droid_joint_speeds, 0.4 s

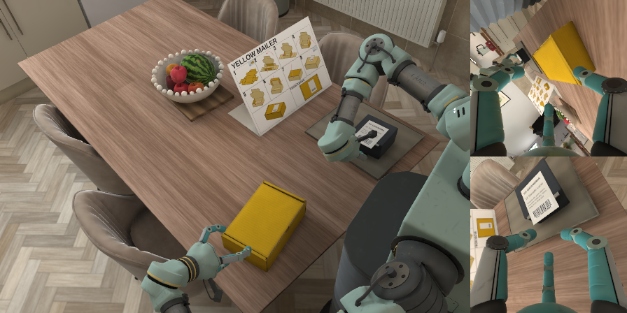R joints 95 30 -126 126 -152 132 121, 377 -299 121, 6 -69 -72, -31 67 -67, 46, tips 0 -31 147, 27 16 147, -27 15 147. L joints 49 59 -53 91 -80 88 76, 457 227 166, -8 -84 -54, 5 54 -84, 88, tips 0 52 146, 45 -25 146, -45 -26 146. Torso joints 361. Base. Camera 59 574 1127, 46 -47 -75, -78 -61 -9

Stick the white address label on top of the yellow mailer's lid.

[-0.18, -0.17, -0.22, -0.57, 0.15, 0.14, 0.54, 0.67, 0.000, 0.000, 0.000, 0.000, 0.000, 0.000, 0.000, 0.000, 0.000, 0.01, 0.01, 0.01, 0.02, 0.00, 0.00, 0.02, 0.38, 0.000, 0.000, 0.000, 0.000, 0.000, 0.000, 0.000, 0.000, 0.000, -0.008, 0.000, 0.000, 0.000]
